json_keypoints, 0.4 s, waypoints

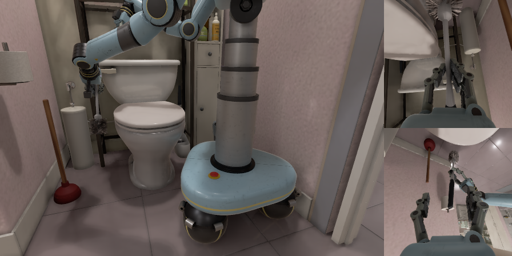R 575 -123 765, 23 51 -83, -87 49 7, 80. L 608 8 557, 35 -69 -63, 93 35 13, 8. Camera 56 823 700, 15 -93 -33, -99 -16 0
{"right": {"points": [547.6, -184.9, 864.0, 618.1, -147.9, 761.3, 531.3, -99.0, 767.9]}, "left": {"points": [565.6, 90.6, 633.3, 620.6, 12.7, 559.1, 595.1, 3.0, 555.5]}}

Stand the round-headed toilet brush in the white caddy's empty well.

{"right": {"points": [547.2, -184.9, 864.2, 617.8, -147.9, 761.4, 531.1, -98.9, 768.1]}, "left": {"points": [572.3, 71.6, 642.8, 625.9, -10.1, 572.4, 607.1, -16.5, 568.5]}}
